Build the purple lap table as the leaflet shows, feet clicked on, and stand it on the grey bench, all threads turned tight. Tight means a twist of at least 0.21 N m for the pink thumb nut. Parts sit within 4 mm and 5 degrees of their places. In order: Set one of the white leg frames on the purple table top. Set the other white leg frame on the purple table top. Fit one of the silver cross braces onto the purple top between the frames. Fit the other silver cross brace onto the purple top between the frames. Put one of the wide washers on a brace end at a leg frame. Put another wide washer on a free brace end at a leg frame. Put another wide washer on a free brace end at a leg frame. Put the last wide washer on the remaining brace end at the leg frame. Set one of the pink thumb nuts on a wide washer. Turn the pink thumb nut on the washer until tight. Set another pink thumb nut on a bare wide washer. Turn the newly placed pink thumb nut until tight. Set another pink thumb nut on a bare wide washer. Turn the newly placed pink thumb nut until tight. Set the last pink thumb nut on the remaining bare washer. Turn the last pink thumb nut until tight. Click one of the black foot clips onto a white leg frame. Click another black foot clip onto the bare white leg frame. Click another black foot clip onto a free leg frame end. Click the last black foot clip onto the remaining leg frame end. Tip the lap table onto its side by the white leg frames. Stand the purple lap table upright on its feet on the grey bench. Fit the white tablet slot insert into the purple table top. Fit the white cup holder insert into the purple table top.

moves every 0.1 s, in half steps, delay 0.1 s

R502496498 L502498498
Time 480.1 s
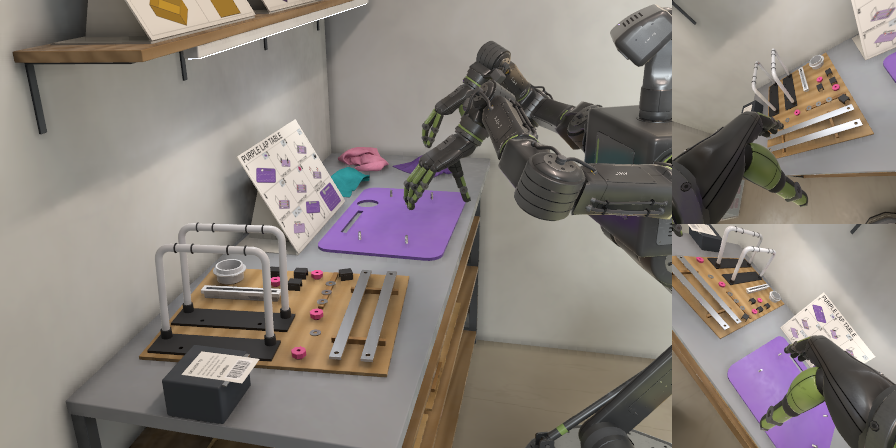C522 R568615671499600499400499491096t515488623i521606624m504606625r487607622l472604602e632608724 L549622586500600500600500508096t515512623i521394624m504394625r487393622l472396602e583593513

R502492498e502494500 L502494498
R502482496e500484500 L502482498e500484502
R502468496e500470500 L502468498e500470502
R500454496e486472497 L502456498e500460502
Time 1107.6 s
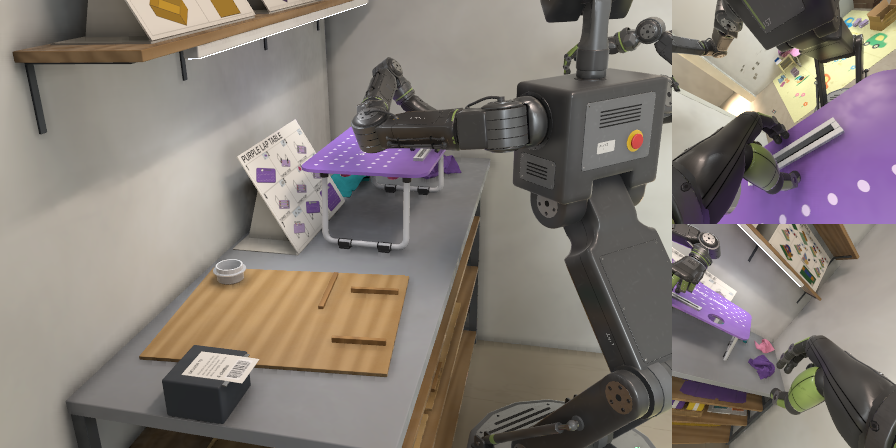C522 R668592749462589526426454549030t515524624i524569625m506569625r490540566l479539559e753606690 L557628708500600501405500531075t515499624i524406624m507411625r490458559l478460554e519600650

Lt500497501i500504501l501501504
L500492498i500509502m499497500
L500476498i500506501m499500500r500500502l500500502
L496460496500498500500t500498500m500501500l500500501e496466500
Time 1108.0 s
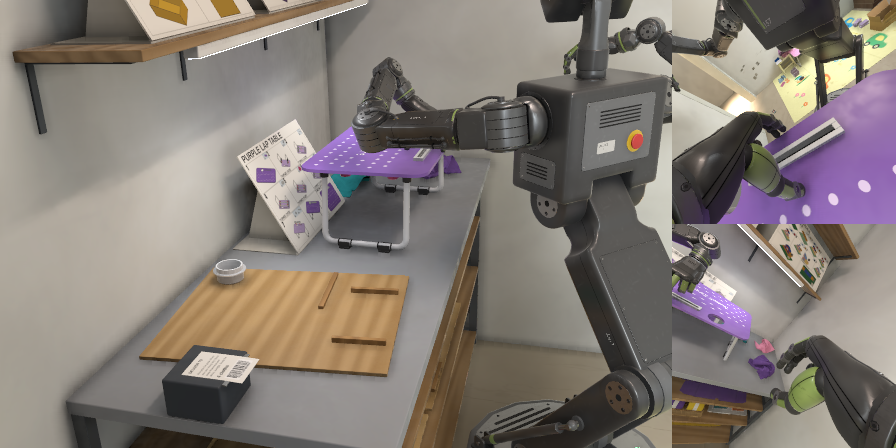C522 R668592749462589526426454549030t515524624i524569625m506569625r490540566l479539559e753606690 L558626709500600501405500531081t515501624i524405625m506405625r490460565l479461559e520599650

L487452489500494500500m500502500e489460489
L472454477500486498500e481474472
L455468466498478498500e472488453
L442480456498470498500
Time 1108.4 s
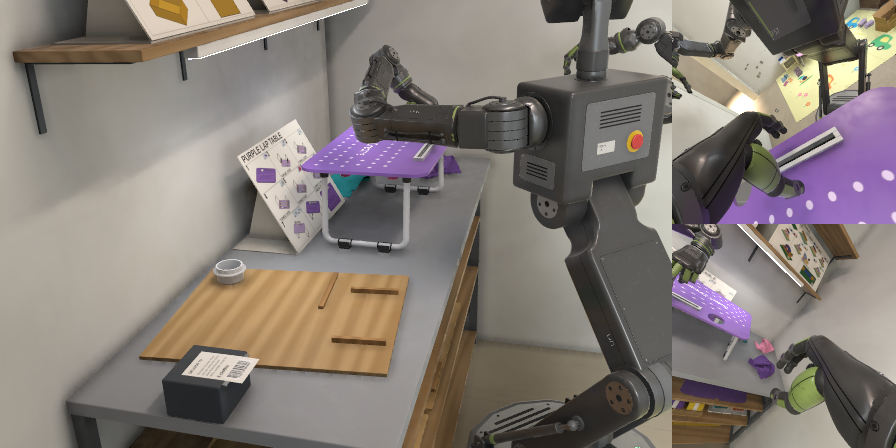C522 R668592749462589525426454549030t515524624i524569625m506569625r490540566l479539559e753606690 L554617706501600501403501524078t515499624i524407625m506406625r490460566l479461560e515593644

L434492452496466498500
L432498452494464495500
L432500454495464493500
L432502454493466493500
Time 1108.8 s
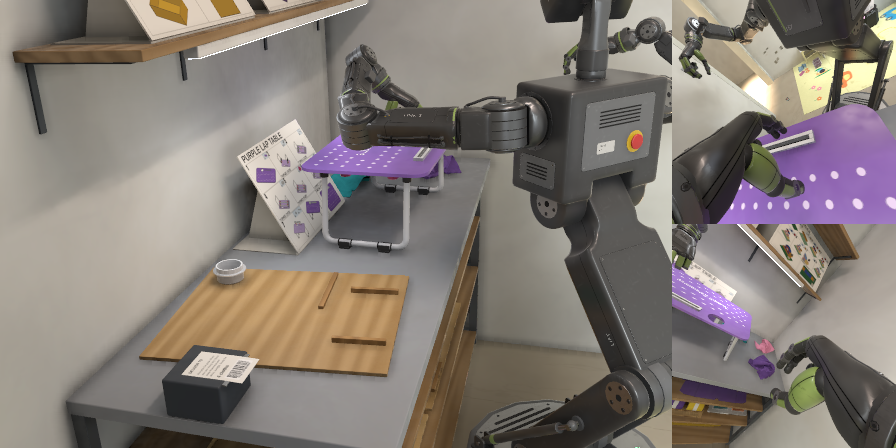C522 R668592749462589526426454549030t515524624i524569625m506569625r490540566l479539559e753606690 L539616696504600498400503498078t515499624i524407625m506407625r490460566l479461560e509594628

L434504454491468493500e484496438
L436506456489466493500
L436504456489466493500
L436504456487468493500
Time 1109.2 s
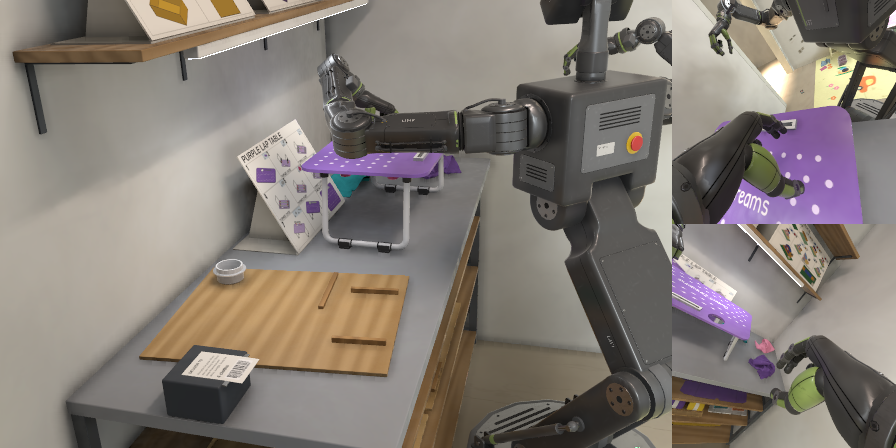C522 R668592749462589526426454549030t515524624i524569625m506569625r490540566l479539559e753606690 L525617686510599492405508471078t515499624i524407625m506407625r490460566l479461560e506594615

L434508458487468493500
L436510458486466495500
L436510458486466497500
L436510458486468499500e501492464
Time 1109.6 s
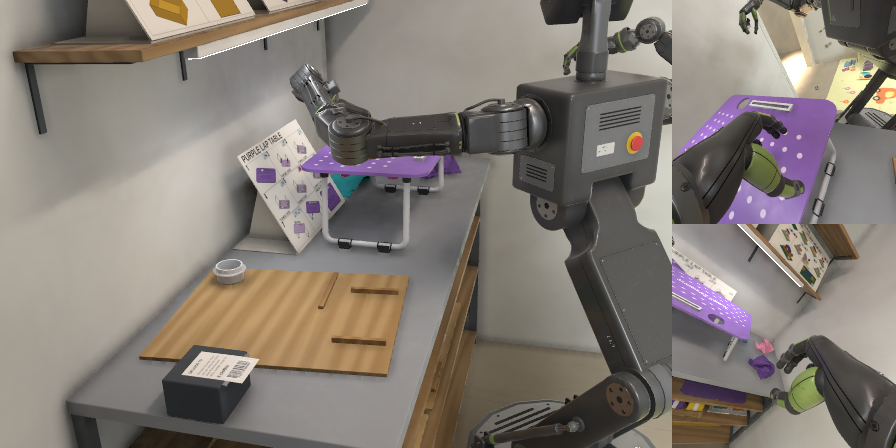C522 R668592749462589526426454549030t515524624i524569625m506569625r490540566l479539559e753606690 L510619676518597486416508447078t515499624i524407625m506407625r490460566l479461560e506595606

L436514456488468501500
L436516458488466503500
L435520460489466505500
L435520460491466505500
